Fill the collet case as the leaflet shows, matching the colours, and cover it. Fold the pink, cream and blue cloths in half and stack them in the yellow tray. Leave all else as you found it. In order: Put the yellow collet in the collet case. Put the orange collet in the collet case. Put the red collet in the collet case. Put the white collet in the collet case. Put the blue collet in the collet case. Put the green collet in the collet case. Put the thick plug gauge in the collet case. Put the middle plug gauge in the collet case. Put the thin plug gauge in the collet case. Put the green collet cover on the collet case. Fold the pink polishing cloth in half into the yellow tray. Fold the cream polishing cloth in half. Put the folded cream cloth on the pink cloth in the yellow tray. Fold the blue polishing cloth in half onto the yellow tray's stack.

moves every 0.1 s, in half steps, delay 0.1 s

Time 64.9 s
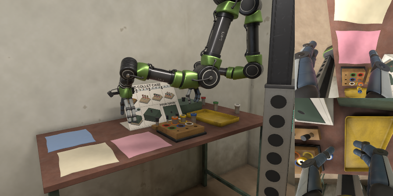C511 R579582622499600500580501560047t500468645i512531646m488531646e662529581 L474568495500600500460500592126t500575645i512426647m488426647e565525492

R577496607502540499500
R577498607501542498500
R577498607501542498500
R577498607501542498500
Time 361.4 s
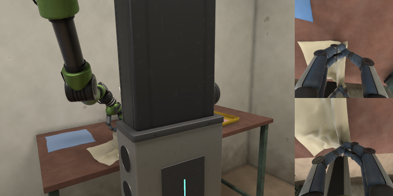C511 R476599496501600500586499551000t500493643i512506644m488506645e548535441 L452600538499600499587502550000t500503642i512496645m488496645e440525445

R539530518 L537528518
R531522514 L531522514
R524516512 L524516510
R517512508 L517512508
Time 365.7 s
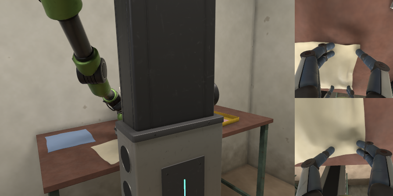C511 R488611503497600498587503550054t500468645i512538646m488540646e546535439 L464611546495600497587506550052t500539645i512469647m488469646e446511464

Ri500499501m500498501 Lt500498501
Ri500499501m500497501 L501500498t500497501
Ri500498501m500496501 Lt500496500
Ri500497501m500495501 Lt500496500
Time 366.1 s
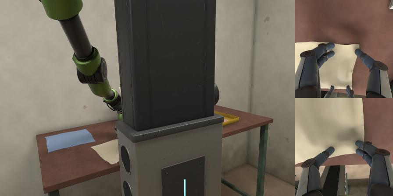C511 R489611503497600499587503550052t500467646i512536647m488537647e546535439 L465611546495600497587505549050t500536646i512469647m488469646e446511464

R499498498i500497501m500494501 L499496496t500496500
R499492496i500497500m500493500 L496488495t500496500
R494482495500500500500i500496500 L494476493502500499500t500496500
R489468491501500498500m500495499 L489466491503500497500t500498500
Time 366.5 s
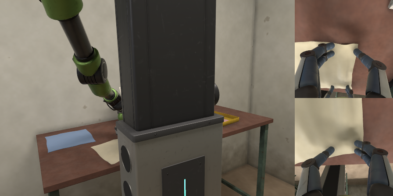C511 R489611503498600498587503550048t500467646i512533647m488532648e546535439 L465610546495600497587506550046t500532646i512469647m488469646e446512463

R478456483503500495500i500498499m500499499 L478456483t500500499
R466450477503500495500 L466450477503500495500t500501500
R449452469503500495500m500501500 L449450467
R437458462m500501500 L434458461501500496500
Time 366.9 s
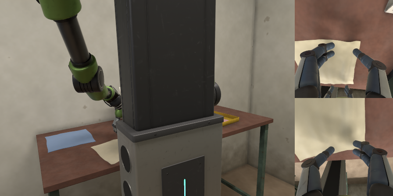C511 R485604501500600500587500550046t500467646i512530647m488530646e548535438 L461604544497600499587503550046t500532645i512469647m488469646e444519455

R425468457 L424468456
R422478454 L422478454
R429490456 L429490456500500500500
R441498463 L441498463
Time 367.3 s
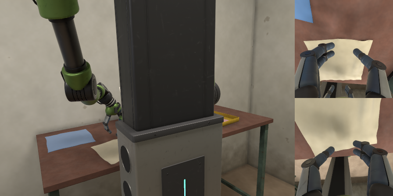C511 R474599494501600501587498550046t500467646i512531646m488531647e548535441 L449599537499600499587501550046t500532646i512469647m488469646e440525445

R464500475 L464502475
R481500487 L481500487
hold
hold
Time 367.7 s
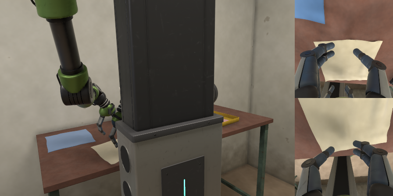C511 R468599491501600500587499550046t500467646i512531646m488531647e548536443 L443599534499600499587501550046t500532646i512469647m488469646e437527441

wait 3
L499498498
L498498499
hold
hold
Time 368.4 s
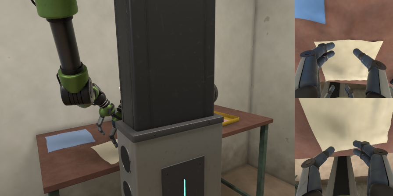C511 R467599491501600500587499550046t500467646i512531646m488531647e548536443 L443599533499600499587501550046t500532646i512469647m488469646e437527440

hold
R508508500502498499500 L507508496500498500500
R518518503502496499500 L515520494500494500500
R531530506500492500500 L523534493502492499500
R538538508501488502500 L529542492502490499500
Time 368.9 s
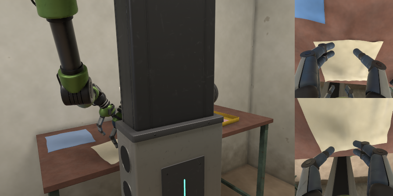C511 R468601491501600501586499550046t500467646i512531646m488531647e548536443 L444600533499600499586501551046t500532646i512469647m488469646e438527440

R537536506501490502500 L527538494502490499500
R529530506501492502500 L523532493502492499500
R518526503 L513526496502494499500
R508524500 L507526496
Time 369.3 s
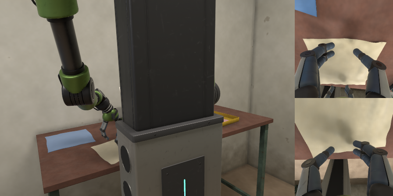C511 R474606492500600501583500555046t500467646i512531646m488531647e549535441 L448606533499600500584501555046t500532646i512469647m488469646e439527440

R504522499 L503522497
R501518498 L501518498
R499512498
hold
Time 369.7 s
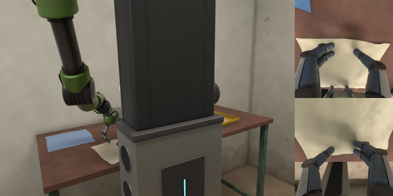C511 R475610493500600500583500556046t500467646i512531646m488531647e548535441 L449610532499600500583501556046t500532646i512469647m488469646e439527440

hold
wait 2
R501500498 L499500498
R501502498 L499502498
hold
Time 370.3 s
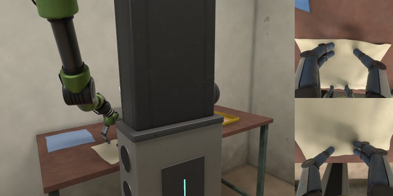C511 R475611492500600501583500556046t500467646i512531646m488531647e548535441 L449611532499600500583500556046t500532646i512469647m488469646e439527441

R501504498 L499500498
hold
R502504499 L499500498
R500504500
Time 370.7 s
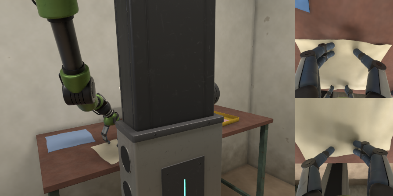C511 R475612492500600501583500556046t500467646i512531646m488531647e548535441 L448611532499600500583500556046t500532646i512469647m488469646e439527441

L499502498
Rt500501500
hold
Rm500501500
hold
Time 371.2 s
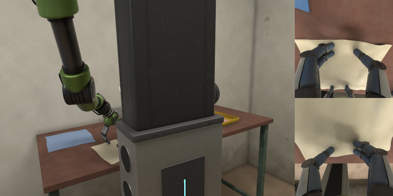C511 R475612492500600500583500556046t500468646i512531646m488531646e548535442 L448612532499600500583500556046t500532646i512469647m488469646e439527441

Rm500501501
hold
Rt500501500
Lt500499499
hold
R501502498
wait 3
Lt500500501
L501502498498500501500
Rm500502500
Rt500501500m500500501 L501502498499500502500
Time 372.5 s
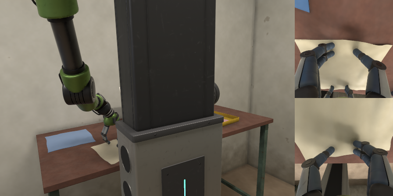C511 R475612492500600501583500556046t500468646i512531646m488531647e548535441 L448612532499600500583501556045t500532645i512469646m488469646e439527441

Rt500505499i500497500m500497500 Lt500496500i500503500m500503500
Rt500508498i500495499m500494499 L499500498t500493498i500506499m500506499
R499504498501500498500t500508498i500494499m500493499 Lt500492498i500506499m500506499
Rt500506499i500494499m500493499 L499502498t500492498i500506499m500506499
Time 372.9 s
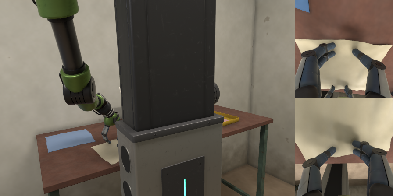C511 R475612493500600501583499556038t500473644i512528646m488529646e548535441 L449612532498600500583502556039t500528645i512473646m488472646e439527441

Rt500504499m500493499 L499500498t500494499i500505499
Rt500504500i500496500m500492499 Lm500504500
Rm500492499 Lt500496500i500504500m500504500
R499500498t500503500i500497500m500492499 L499500498i500503500
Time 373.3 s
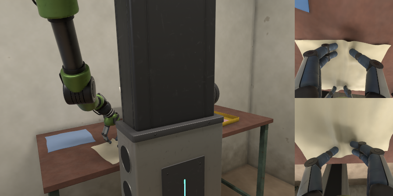C511 R475612493502600501583498556029t500479644i512522645m488527646e548536442 L448612532498600499583502556027t500522643i512478645m488477645e439527441

Rt500503500i500497500m500492499 L499502498499500502500t500496500i500504500m500503500
R499502498 Lm500503500
Rt500503500i500497500m500495500 Lt500496500i500503500m500503500
Rt500504500i500497500m500496500 Li500503500m500503500
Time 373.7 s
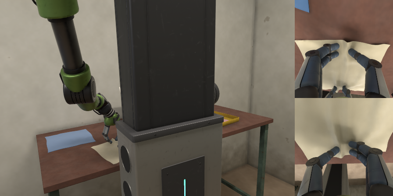C511 R475612492501600501583498556022t500481644i512520645m488520645e548536442 L449612533497600499583503556021t500519644i512481645m488481645e440526442

Rm500496500 L499502496t500496499
Rt500504499i500497499 Li500502500m500502500
Rt500502500i500499500 Lt500498500
Rt500500501m500499500 L499502496500500500500t500500501i500499501m500499501
Rt500499501i500501501 Lt500501501
L497502497t500502501i500498501m500498501
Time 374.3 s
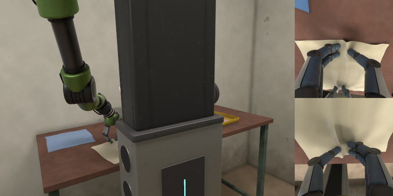C511 R475612492501600501583498556017t500484644i512517645m488518646e548536442 L449612532497600499583503556017t500517644i512483646m488483646e440526442

Rt500498501 L496502495
Rm500500501 L494502493t500509502i500492501m500492501
L494502493t500506502i500494501m500495501
L492502494t500511501i500489500m500489500
L494504493t500512501i500490500
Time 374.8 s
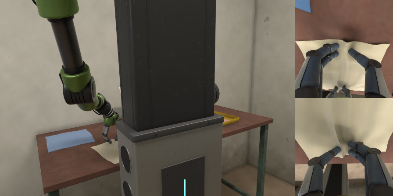C511 R475612492501600501583498556017t500483644i512517646m488518646e548536442 L448612532498600499583503556024t500520645i512479646m488479647e439527441

Lt500512501m500495500
L499504496499500498500t500511501i500498500
L499502498501500498500t500511501i500501500
hold
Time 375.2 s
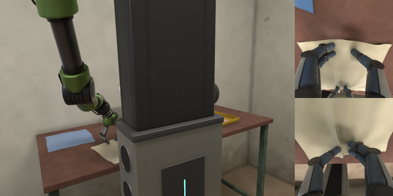C511 R475612492501600501583498556017t500483645i512517646m488518646e548536442 L447612531498600499583502556038t500526644i512471646m488472647e439527441

Lt500504501i500500501m500501500
L501504498t500495500i500502500m500503499
L502504499t500491499i500505499m500506499
L504504499t500490499i500506499
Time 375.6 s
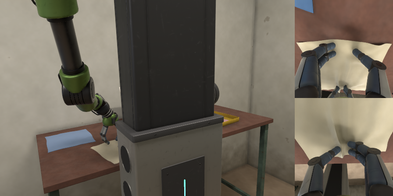C511 R475612492501600501583498556017t500483645i512517646m488518646e548536442 L447612531499600500583501556041t500530645i512471647m488473646e439527441

L504502499t500492498i500507499m500505499
L504502501t500493499i500507499m500504499
L506502500t500495499i500508499m500504499
L507502502m500504500
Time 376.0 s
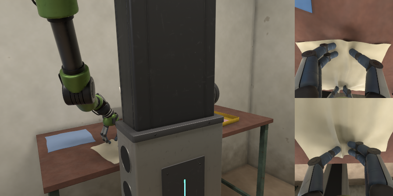C511 R475612492501600501583498556017t500483645i512517646m488518646e548536442 L447612532498600500583502556027t500521643i512473646m488479645e439527441

Lt500497500i500508499
L504502501t500497500m500503500
Li500508499m500503500
Lt500498500
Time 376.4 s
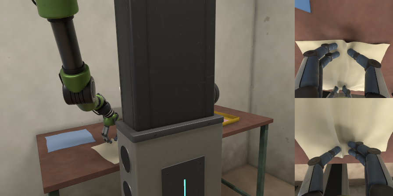C511 R475612492501600501583498556017t500483645i512517646m488518646e548536442 L448612532498600499583502556020t500516643i512476646m488483645e439527441

Lt500500501i500505499m500501500
Lt500501501i500504500m500499501
Lm500500501
Rt500498501i500501501 Li500504500
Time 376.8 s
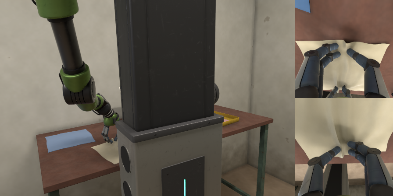C511 R475612492501600501583498556017t500483645i512517646m488518646e548536442 L448612532498600499583502556017t500516644i512478646m488485645e439527441

Rt500499500 L504502499t500499500i500506500m500502500
Rt500498501i500500501 Lt500495499i500508499m500504499
L504502501t500494498i500509498
Rt500502500i500497499m500498500 L506502500m500504499
R501502498t500505498i500495498m500495498 Lt500496499i500509498m500503499
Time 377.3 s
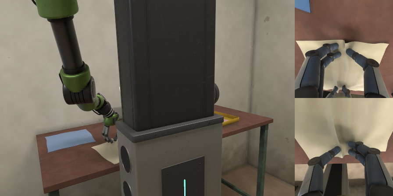C511 R475612492501600501583498556018t500483645i512518647m488518646e548536442 L448612532498600500583502556012t500513643i512480646m488487645e439527442

R501502498501498498500t500508497i500493497m500493498 Lm500503499
Ri500494498 Li500506499
Lt500498500m500502500
R500502500t500503500m500497500 L501500498500500500500i500505499m500502500
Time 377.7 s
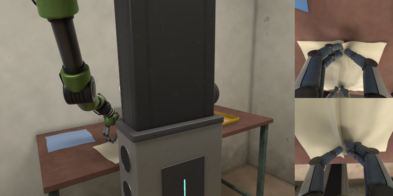C511 R475612492502600502583497556006t500489642i512512644m488513645e548536442 L449612533498600499583502556004t500509642i512486645m488491644e439526442

Ri500498500 Lt500498499
R500502500m500498499 L499502498i500504500m500502500
R499504498t500502500i500498500m500497499 Lt500497500i500503500
Ri500497500 Lt500498500
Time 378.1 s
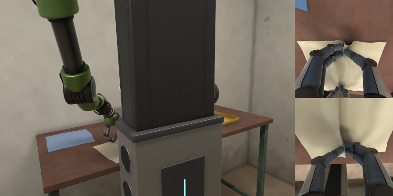C511 R475612492502600502582497557001t500492642i512510644m488510645e548536442 L449612533498600499583502556000t500508642i512490644m488492644e440526442

R499502498 Lt500498500m500502500
Rt500502500m500498500 L500502500t500497499i500503499
R502502499m500498500 Lm500502499
Ri500497499
Rt500503499i500496499m500498500
Lm500501500
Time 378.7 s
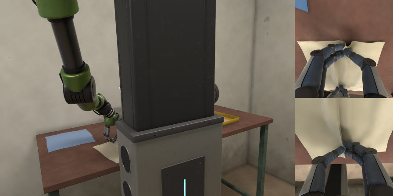C511 R475612492502600502582497556000t500493643i512509645m488508645e548536442 L449612533498600499583502556000t500507643i512490644m488495644e439526442

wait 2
Rt500502500 Lt500499500i500502500m500500501
R501500498t500498501i500500501m500502501 L499498498t500502501i500500501m500496501
R502496499499500502500t500492503i500506502m500507502 L499496498t500509502i500494502m500490502
R507496502t500493503i500504502m500505502 L497494497501500498500t500508503i500496502m500492502
R509496503497500505500t500487502i500511501m500511502 L494492495t500515503i500487502m500487502
R509496503t500487501m500510501 L491494492501500498500t500514502i500487502
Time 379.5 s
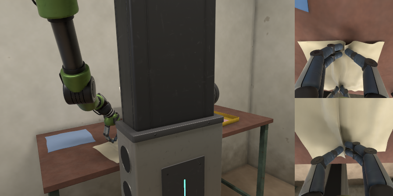C511 R475612493502600501582498557005t500489644i512512646m488511646e548536442 L449612533499600499583502556007t500512644i512488646m488488646e439527442

R507498502497500505500t500488501i500506500m500509501 L494496493501500498500t500510500i500490500
R504500501t500495500i500502500m500507500 L496500495t500502500i500498500m500497500
R504502501t500502500m500501500 L499502496
Rt500504499i500498499m500497499 L499502498t500498500m500499500
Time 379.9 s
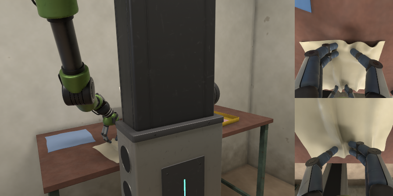C511 R477611493499600500583501556027t500476646i512519647m488520647e548535441 L448611532500600500583500556029t500525646i512477647m488480647e439527440

Rt500508498i500495499m500494499 Lt500496498i500503499m500503499
Rt500509497i500493498m500492498 Lt500493498i500505499m500506499
R499500498 Lt500495498m500505499
Rt500505499i500495499m500494499 Lt500502501i500499500m500496501
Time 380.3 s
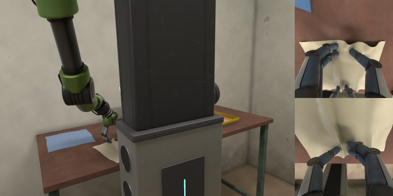C511 R477612494499600500582501557015t500483644i512515646m488516646e548535441 L448612532500600500583500556022t500520645i512479646m488482646e439527440

Rt500501500i500499500m500498500
Rt500498501m500500501 Lm500495501
Ri500501501 Li500498501m500496501
R499498496t500497501i500502501m500501501
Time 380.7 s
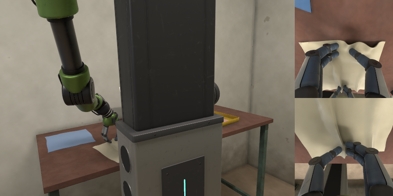C511 R477612494499600500583501556009t500486643i512512645m488512645e548535441 L448612532500600500583500556025t500522645i512479646m488481646e439527440

Rt500498501m500501501 Li500500501
Rt500498501m500502501 Lm500497501
R499500498i500501501
Lm500497501
Li500500499m500497500
hold
Lm500497500
R499502498
